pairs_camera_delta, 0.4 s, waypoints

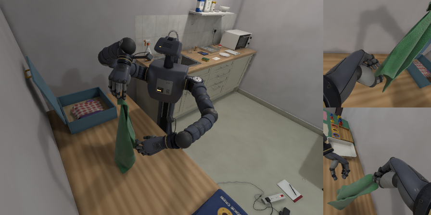R -168 -47 663, -15 88 44, -5 44 -90, 0, tips 15 44 124, 21 49 125, 3 54 127, -13 47 122, -27 49 110. L -99 161 761, -55 1 83, 79 -33 52, 25, tips 15 -27 124, 21 -67 125, 4 -67 125, -13 -68 121, -28 -70 109. Base. Camera 1690, 9 -78 -62

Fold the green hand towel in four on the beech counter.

R: position x=+0 y=+0 z=+0 thumb thumb_x=+7 thumb_y=+41 thumb_z=-27 index index_x=-3 index_y=-24 index_z=-13 middle middle_x=+2 middle_y=-17 middle_z=-10 ring ring_x=+0 ring_y=+0 ring_z=+0 little little_x=+0 little_y=+1 little_z=+0 | L: position x=-24 y=+2 z=+13 rotation rx=-0.5 ry=+5.6 rz=+4.5 grip=+1 thumb thumb_x=+0 thumb_y=+1 thumb_z=+0 index index_x=+0 index_y=+0 index_z=+0 middle middle_x=+0 middle_y=+0 middle_z=+0 ring ring_x=+0 ring_y=+0 ring_z=+0 little little_x=+0 little_y=+0 little_z=+0 | base forward=+0 left=+0 turn_left=+0.0
